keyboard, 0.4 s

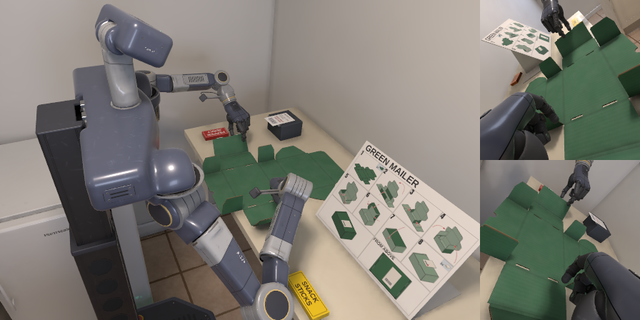R 124 798 861, -1 99 16, -12 -16 98, 44, tips 14 6 120, 15 86 120, 6 44 74, -10 40 66, -21 39 60. L 3 796 1251, 10 99 -13, -57 17 80, 43, tips 13 -7 120, 15 -86 120, 6 -44 74, -10 -40 66, -21 -39 60. Base. Camera 881, 1 59 81, 100 -2 0

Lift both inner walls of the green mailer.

R> d15 f21 s40 i6 j1 x3 thumb -1 -5 1 L> a15 f21 w41 k5 l4 x2 thumb -1 5 1
